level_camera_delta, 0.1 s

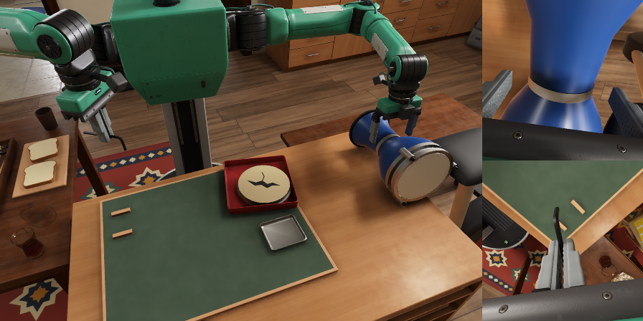R -301 417 546, 1 100 1, -29 1 -96, 4. L 427 630 781, 2 100 -9, 97 0 25, 110. Base. Camera 753, -3 68 74, 100 4 0

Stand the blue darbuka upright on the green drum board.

R500500500500500500496 L501524496500500500494 B500500500
